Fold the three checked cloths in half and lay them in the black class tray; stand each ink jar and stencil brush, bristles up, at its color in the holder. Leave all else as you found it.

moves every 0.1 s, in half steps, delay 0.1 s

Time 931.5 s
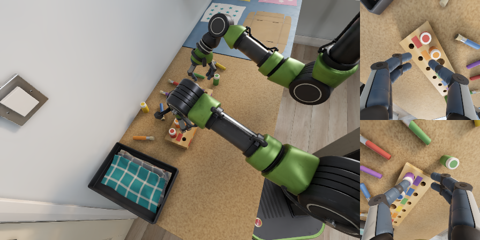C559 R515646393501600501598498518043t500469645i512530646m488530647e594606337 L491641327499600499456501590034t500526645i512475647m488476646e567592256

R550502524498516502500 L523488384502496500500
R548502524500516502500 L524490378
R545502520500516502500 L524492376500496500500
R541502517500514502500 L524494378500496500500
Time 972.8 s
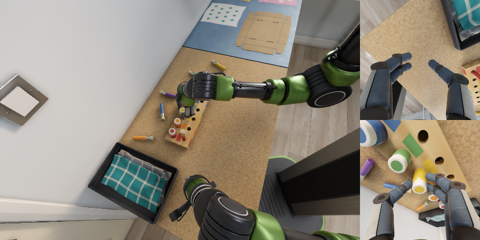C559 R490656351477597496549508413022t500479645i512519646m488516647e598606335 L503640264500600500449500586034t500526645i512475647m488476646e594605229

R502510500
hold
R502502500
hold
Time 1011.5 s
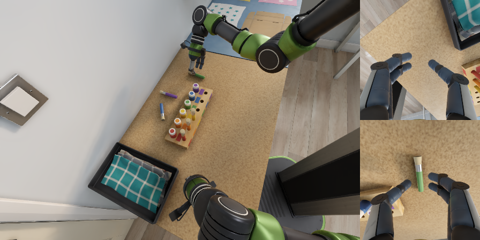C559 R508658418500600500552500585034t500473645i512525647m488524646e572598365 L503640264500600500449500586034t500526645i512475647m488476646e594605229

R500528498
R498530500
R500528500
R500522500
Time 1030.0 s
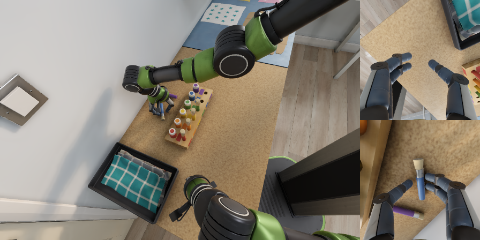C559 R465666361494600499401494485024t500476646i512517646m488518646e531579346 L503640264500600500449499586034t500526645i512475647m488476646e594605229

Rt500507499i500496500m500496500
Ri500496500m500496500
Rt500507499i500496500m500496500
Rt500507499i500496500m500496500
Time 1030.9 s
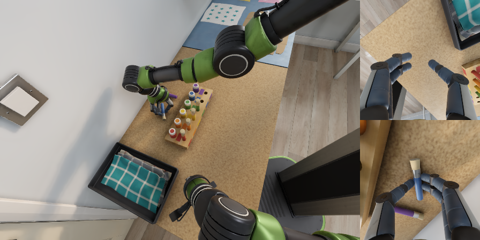C559 R464666361494600499401494485013t500480646i512510647m488510647e531579346 L503640264500600500449499586034t500526645i512475647m488476646e594605229

Rt500515495i500491496m500491496
Rt500513495
hold
hold
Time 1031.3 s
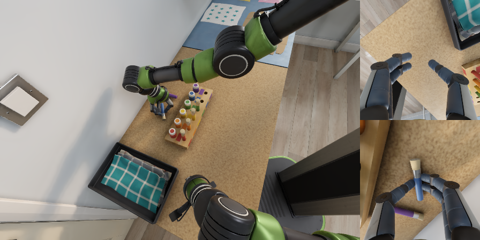C559 R464666361493600499401493485010t500482645i512510646m488510646e531579346 L503640264500600500449500586034t500526645i512475647m488476646e594605229

R500500498t500512496i500491496
R502498498
R502494498499500504500
R502490500499500506500
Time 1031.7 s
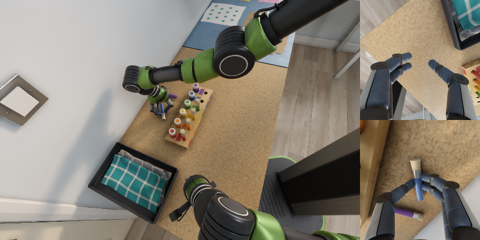C559 R464666361493600499401493485010t500482645i512510646m488510646e532580346 L503640264500600500449500586034t500526645i512475647m488476646e594605229

R502486500498500514500
R502482500497500525500
R506476499495500537500
R510468501494500543500
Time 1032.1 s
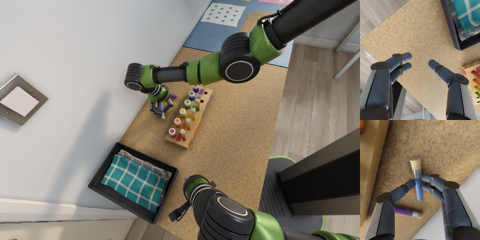C559 R464664361486599498402486485010t500483645i512510646m488510646e537585345 L503640264500600500449500586034t500526645i512475647m488476646e594605229

R514460500492500545500
R514456500492502545500
R517458506485510540500
R522464511478518533500
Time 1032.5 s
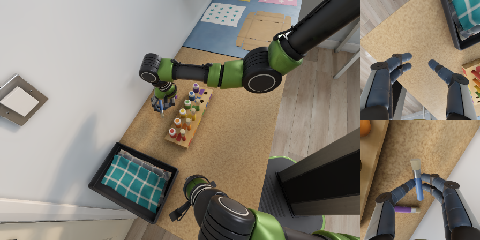C559 R465657362458591494410458487010t500483645i512510646m488510646e559598344 L503640264500600500449500586034t500526645i512475647m488476646e594605229

R526466515472524530500
R530464514470524528500
R532460514467524527500
R534458514467524525500
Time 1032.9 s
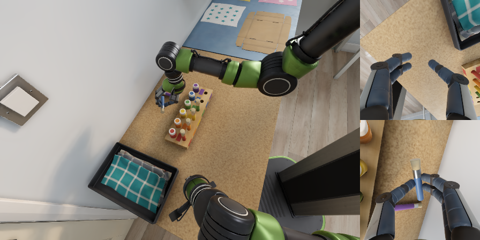C559 R468652363443581487418443504010t500483645i512510646m488510646e568601344 L503640264500600500449500586034t500526645i512475647m488476646e594605229

R536458513465524525500t500511497i500490496m500490496
R538460511465522523500
R542462510463522521500
R544464510463520521500
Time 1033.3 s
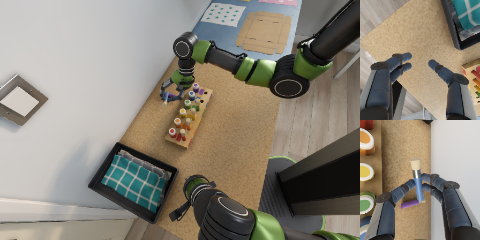C559 R475644366429567480430435531010t500482645i512510646m488510646e580604343 L503640264500600500449500586034t500526645i512475647m488476646e594605229

R546466510460520520500
R548470512460518520500
R552474511458518518500
R556480509458518518500
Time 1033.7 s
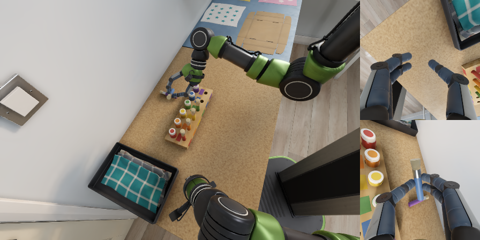C559 R481639368420555476441437551010t500482645i512510646m488510646e586605342 L503640264500600500449500586034t500526645i512475647m488476646e594605229

R557482506458518518500
R559486506460518518500
R561490504460518518500
R563492502460518518500
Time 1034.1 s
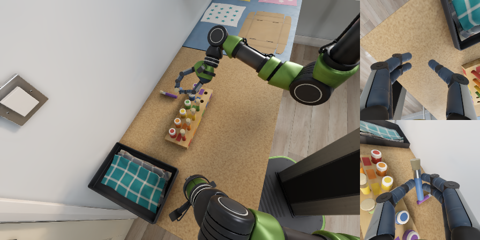C559 R492635369411538473456448573010t500482645i512510646m488510646e595606336 L503640264500600500449500586034t500526645i512475647m488476646e594605229

R563496500460520518500
R563500500460522516500
R558504498460522516500
R556508496460522518500
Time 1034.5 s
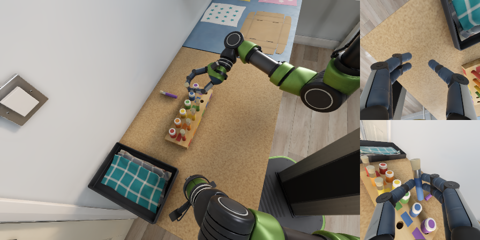C559 R501634370406525476468462587010t500482645i512510646m488510646e600606330 L503640264500600500449500586034t500526645i512475647m488476646e594605229

R550516495462524517500
R544524498462524515500
R534532501464526515500
R529540506465526513500
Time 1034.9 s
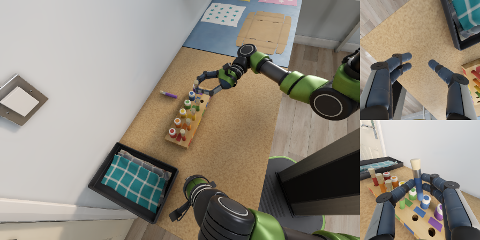C559 R510637370401509487486484598010t500482645i512510646m488510646e603605322 L503640264500600500449500586034t500526645i512475647m488476646e594605229

R523548505471522510500
R521552503478518505500
R514550500
R510540501496504501500
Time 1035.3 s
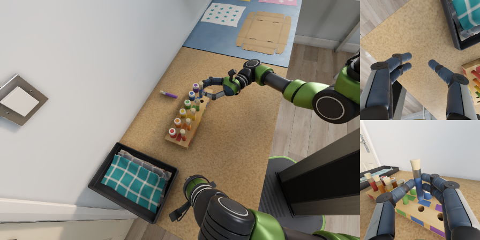C559 R514645371400503499499500600010t500482645i512510646m488510646e603605320 L503640264500600500449500586034t500526645i512475647m488476646e594605229

R506524499
hold
hold
R502500500
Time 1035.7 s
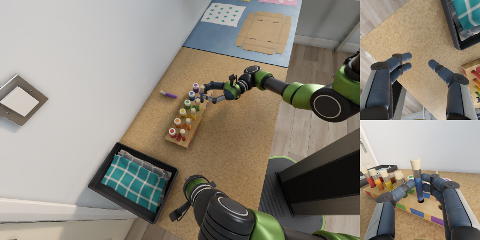C559 R515650371400502500500501600010t500482645i512510646m488510646e602605321 L503640264500600500449500586034t500526645i512475647m488476646e594605229

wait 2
R502500500
R500502498
R500504498
R502506498
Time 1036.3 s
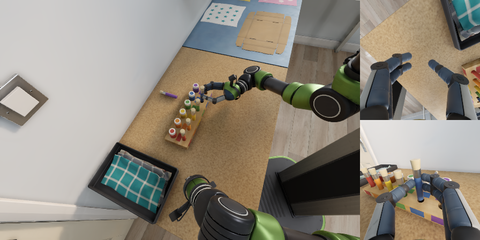C559 R514650371400503499499501600010t500482645i512510646m488510646e602605322 L503640264500600500449500586034t500526645i512475647m488476646e594605229

R502506500
R502506500
R502506500
hold
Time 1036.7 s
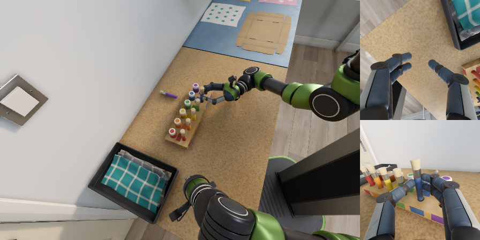C559 R514651371400503499499501600010t500482645i512510646m488510646e602605322 L503640264500600500449500586034t500526645i512475647m488476646e594605229

R502502500
hold
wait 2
R502502500
R502506500
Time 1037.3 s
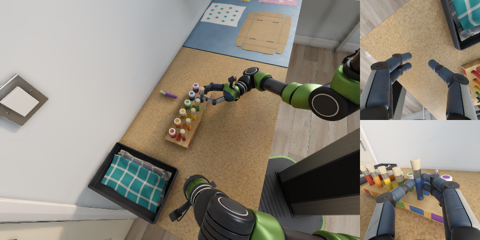C559 R514652371400503499499501600010t500482645i512510646m488510646e602605323 L503640264500600500449500586034t500526645i512475647m488476646e594605229

R502510500
R502512500t500510496i500490495m500489495
R502512500
R502510500
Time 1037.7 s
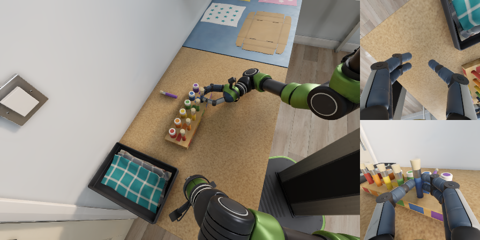C559 R515654371400502499499501600010t500482645i512510646m488510646e601605324 L503640264500600500449500586034t500526645i512475647m488476646e594605229

R502508500
hold
R502502498
R502502498
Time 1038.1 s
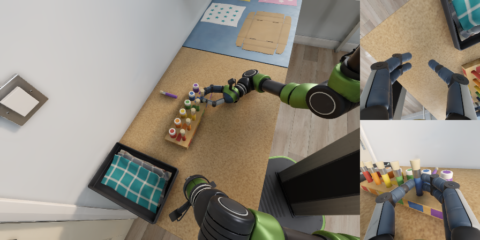C559 R515655371400502499500501600010t500482645i512509646m488510646e601605325 L503640264500600500449500586034t500526645i512475647m488476646e594605229

hold
hold
hold
Rt500508497i500493497m500492496
Rt500503499i500498499m500497499
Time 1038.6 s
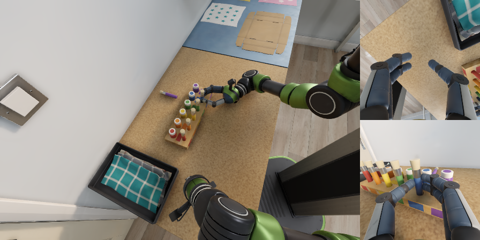C559 R515656371400503499499501600010t500482645i512509646m488510646e601606325 L503640264500600500449500586034t500526645i512475647m488476646e594605229

Rt500499500i500501500m500501500
Rt500498500i500502500m500502500
Rt500497500i500503500m500504500
Rt500496500i500504500m500504500
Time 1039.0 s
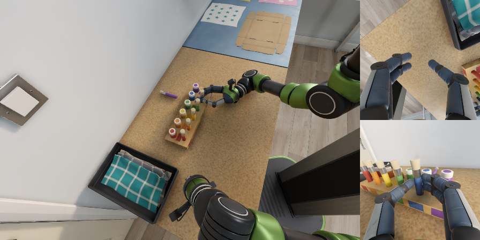C559 R515656371400503499499501600015t500479645i512512646m488512646e601606325 L503640264500600500449500586034t500526645i512475647m488476646e594605229

Rt500490500i500513500m500513500
Rt500493500i500513500m500512500
Rt500497500m500510500
hold
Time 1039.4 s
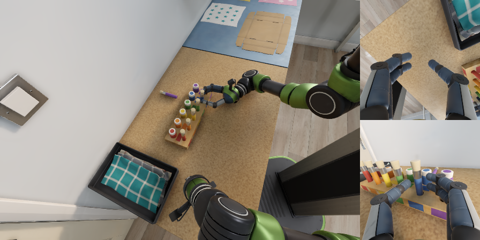C559 R515656371400503499499501600034t500472645i512523646m488523646e601606325 L503640264500600500449500586034t500526645i512475647m488476646e594605229

hold
hold
hold
hold
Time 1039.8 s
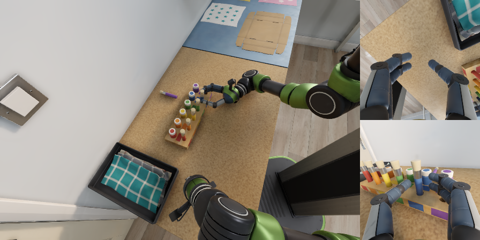C559 R515656371400503499499501600035t500473645i512525646m488525646e601606325 L503640264500600500449500586034t500526645i512475647m488476646e594605229

R502496500m500501500
R502492500
R504488497502500502500
R506480497503500504500
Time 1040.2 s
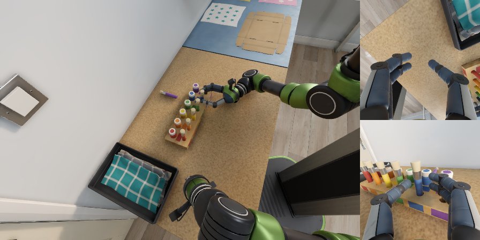C559 R515655371400502499499501600036t500473645i512525646m488526646e601605324 L503640264500600500449500586034t500526645i512475647m488476646e594605229

R506470497
R507446495503500506500
R507424495
R502416502497500494500
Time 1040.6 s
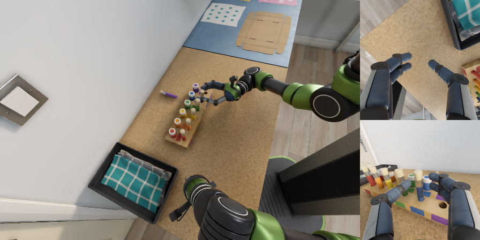C559 R515649370400500500500499600036t500473645i512525646m488526646e602605322 L503640264500600500449500586034t500526645i512475647m488476646e594605229

R489422512494498483500
R472450520490500471500
R457480522489500463500
R449500523488502457500
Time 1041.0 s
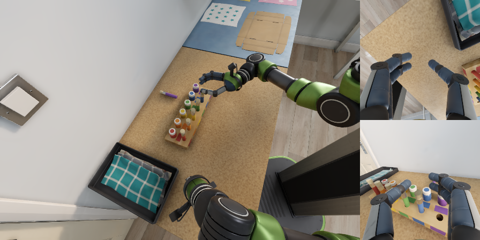C559 R511638373401515499499504600036t500473645i512525646m488526646e605604318 L503640264500600500449500586034t500526645i512475647m488476646e594605229

R447508525490502455500
R449512523490504455500
R451514523490504455500
R452516521490506455500
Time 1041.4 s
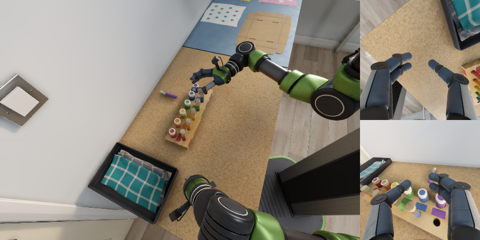C559 R503640376407538499502510599036t500473645i512525646m488526646e604605324 L503640264500600500449500586034t500526645i512475647m488476646e594605229

R452516521492506455500
R454516518492506455500
R454516516492508455500
R456516516492510455500
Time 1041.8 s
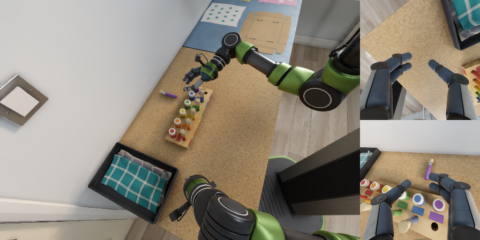C559 R494644380423564499510514599036t500473645i512525646m488526646e597606334 L503640264500600500449500586034t500526645i512475647m488476646e594605229

R455514514494510454500
R457512512494512454500
R457512510496514454500
R459512510496516456500
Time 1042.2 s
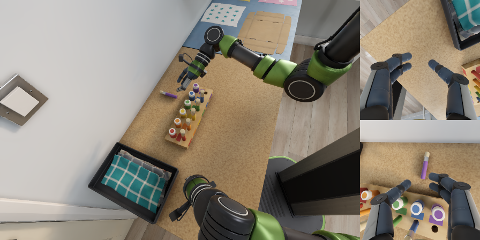C559 R487647383441581500519514597036t500473645i512525646m488526646e590606341 L503640264500600500449500586034t500526645i512475647m488476646e594605229

R461512509496518458500
R463512507498518458500
R462512505500520458500
R464510505501520460500
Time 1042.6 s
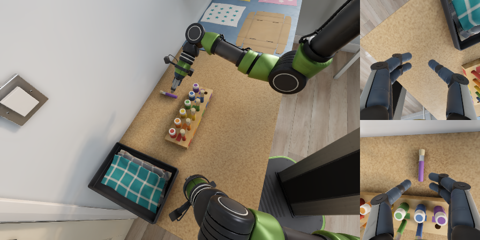C559 R480651385467594504534508594036t500473645i512525646m488526646e575603349 L503640264500600500449500586034t500526645i512475647m488476646e594605229

R464510505501520462500
R465518509499514466500
R467530511496506472500
R477532509493502479500
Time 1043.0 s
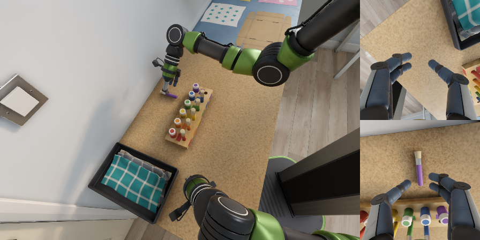C559 R475654386487599506543500590036t500473645i512525646m488526646e566599353 L503640264500600500449500586034t500526645i512475647m488476646e594605229

R488528504492500485500
hold
R502506498
hold
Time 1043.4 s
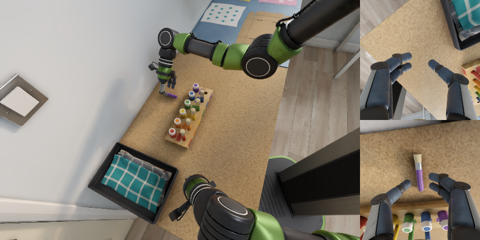C559 R473658387495600502543500590036t500473645i512525646m488526646e557595358 L503640264500600500449500586034t500526645i512475647m488476646e594605229

hold
hold
R498508500500500498500
R494518503
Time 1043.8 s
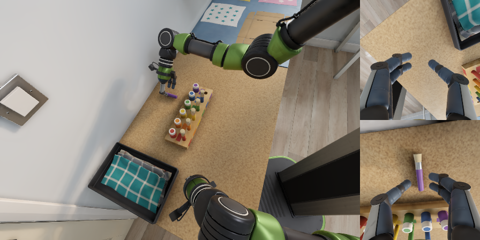C559 R473659387495600502543500590036t500473645i512525646m488526646e557595358 L503640264500600500449500586034t500526645i512475647m488476646e594605229

R492526503499500496500
R492530501497498496500
R494526501
R498522500500500498500
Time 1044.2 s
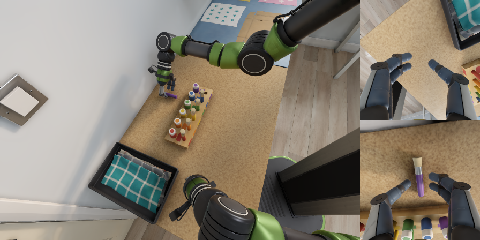C559 R471663387498600501543500591036t500473645i512525646m488526646e554593360 L503640264500600500449500586034t500526645i512475647m488476646e594605229

R500514500
R500508498
R502504498
hold
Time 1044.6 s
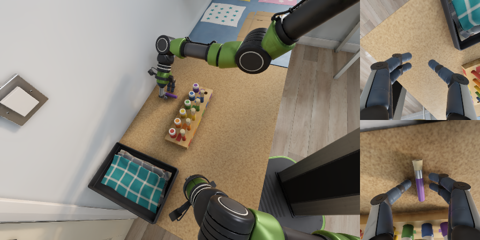C559 R471666388498600501543500590035t500473645i512525646m488526646e552592360 L503640264500600500449500586034t500526645i512475647m488476646e594605229

hold
Rt500504500i500497500m500497500
Rm500496500
Ri500496500
Rt500505500i500496500m500496500
Rt500505500m500496500
